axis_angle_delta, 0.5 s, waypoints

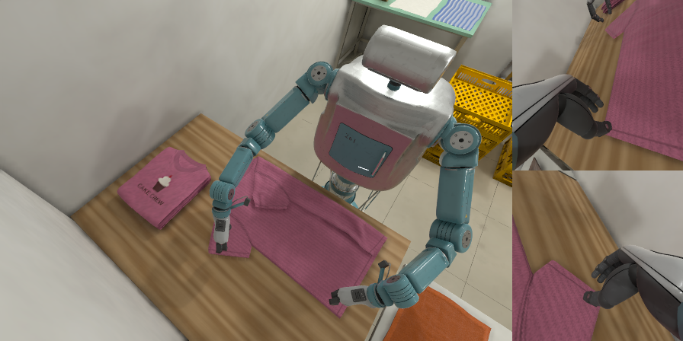R 659 -225 877, 0 0 -100, 88 47 0, 30, tips 15 25 124, 21 69 125, 4 70 125. L 567 220 876, 0 1 -100, -66 75 1, 30, tips 15 -24 124, 21 -70 125, 4 -69 125. Base. Camera 859 75 1864, -44 -34 -83, -61 79 0

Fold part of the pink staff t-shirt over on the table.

right position: 1.6 -1.9 -1.7; rotation: 0.01 -0.02 -1.00 18.3; gripper: 2.9; thumb: -0.1 0.0 0.0; index: 0.0 0.0 0.0; middle: 0.0 -0.1 -0.1
left position: 0.6 0.9 -1.6; rotation: 0.00 -0.01 1.00 32.6; thumb: 0.0 0.0 0.0; index: 0.0 0.0 0.0; middle: 0.0 0.0 0.0
base: 0.0 0.0 0.0
